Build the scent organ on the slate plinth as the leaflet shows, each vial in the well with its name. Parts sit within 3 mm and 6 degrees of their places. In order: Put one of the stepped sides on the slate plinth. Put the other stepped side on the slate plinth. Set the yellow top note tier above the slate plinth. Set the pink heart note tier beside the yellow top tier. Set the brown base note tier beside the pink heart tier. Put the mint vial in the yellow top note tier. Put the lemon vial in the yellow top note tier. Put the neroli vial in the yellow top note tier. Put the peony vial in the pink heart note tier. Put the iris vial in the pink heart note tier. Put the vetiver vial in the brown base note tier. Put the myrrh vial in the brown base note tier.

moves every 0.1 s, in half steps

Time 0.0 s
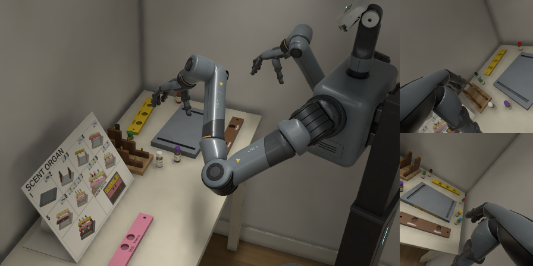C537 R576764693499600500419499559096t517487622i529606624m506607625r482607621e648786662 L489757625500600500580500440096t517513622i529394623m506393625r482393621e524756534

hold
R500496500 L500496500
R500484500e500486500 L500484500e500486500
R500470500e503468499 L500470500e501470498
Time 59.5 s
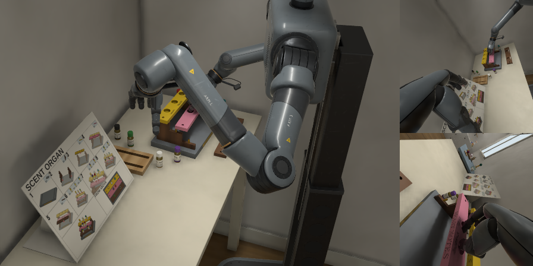C537 R504799691452586518446486417004t516532623i525560625m506545564r486542557e616719693 L475703531500600500528500404096t517513622i529394623m506393625r482393621e547705481

R490502504499500502500
R490502502
R491502505
R491502505498500499500
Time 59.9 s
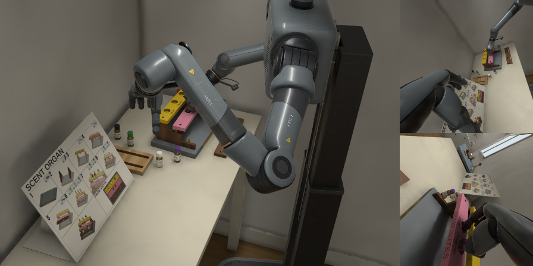C537 R502800692451585517446486417004t516532623i525560625m506545564r486542557e614720693 L475703531500600500528500404096t517513622i529394623m506393625r482393621e547705481

R490502504
R490502504
R491502505
R492502503
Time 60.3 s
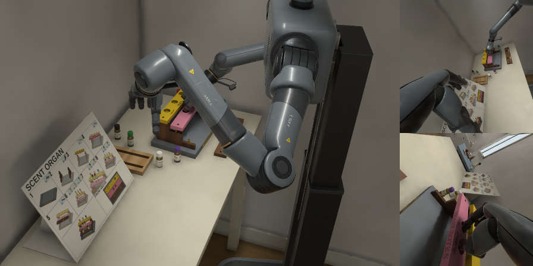C537 R499801693451586517446485417004t516532623i525560625m506545564r486542557e612721694 L475703531500600500528500404096t517513622i529394623m506393625r482393621e547705481

R495506502
R500510500
R500510500
R500510500
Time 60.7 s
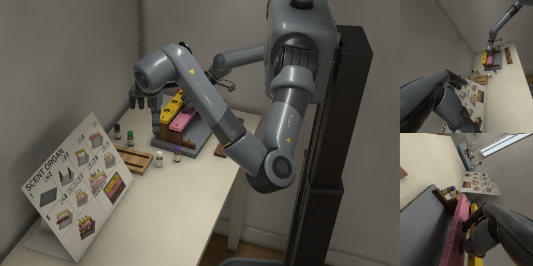C537 R499803693451586517446485417004t517532623i525560625m506545564r486542557e611722694 L475703531500600500528500404096t517513622i529394623m506393625r482393621e547705481

R500510500
R500510500
R500512500
R500512500
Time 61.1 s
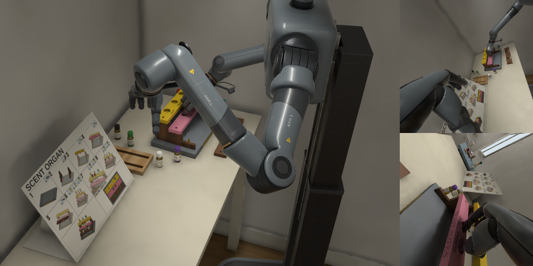C537 R499805693451586517446485417004t517533623i525560625m506545564r486542557e609723693 L475703531500600500528500404096t517513622i529394623m506393625r482393621e547705481

R500510500
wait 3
Rt501505499i499495499
R500498500t501500500i500499500
Rt500499500i500501500
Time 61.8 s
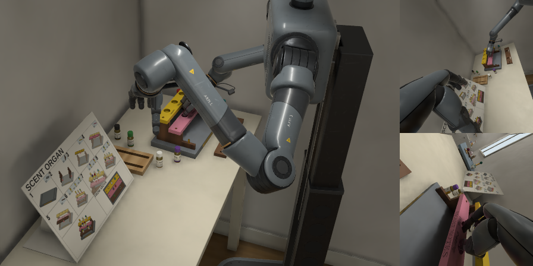C537 R499806693451586517446485417005t517532623i525561625m506545564r486542557e609724693 L475703531500600500528500404096t517513622i529394623m506393625r482393621e547705481

R500496500t500498500i500502500
R500488500t500498500i500502500
R500478500500502500500t500498500i500503500
R500458500501508498500t500496500i500505500m500499504r500499504
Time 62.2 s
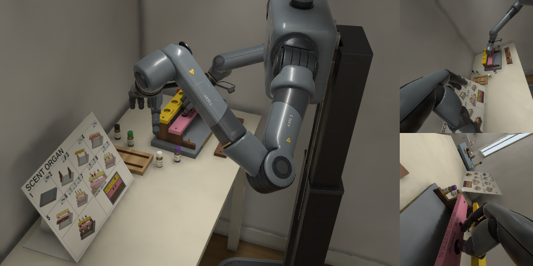C537 R499804693451586517445485418008t517529623i525563625m506545564r486542557e610723694 L475703531500600500528500404096t517513622i529394623m506393625r482393621e547705481

R500436500499516497500m500500506r500498506
R497422503498526495500t500497500m500500506r500498508e535502463
R492414509496536494500m500500506e529524436
R475408533496548494500m500499505r500500504e505540426
